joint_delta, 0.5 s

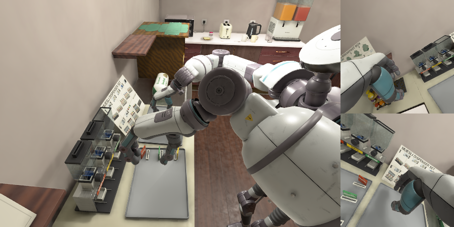R joints 85 78 -66 127 -127 80 -110, 609 -391 210, 2 0 -100, 94 -34 2, 36, tips 21 30 153, 33 86 155, 9 86 154. L joints 125 54 -80 109 76 -77 46, 716 187 492, 16 -3 -99, -97 20 -16, 50, tips 21 -23 153, 34 -93 154, 9 -93 154. Torso joints 520. Base. Camera 727 517 867, -15 -79 -59, -98 18 1

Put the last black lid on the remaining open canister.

R420649467521474343498501t500499500m500501499 L500499500500500499500500t500500500
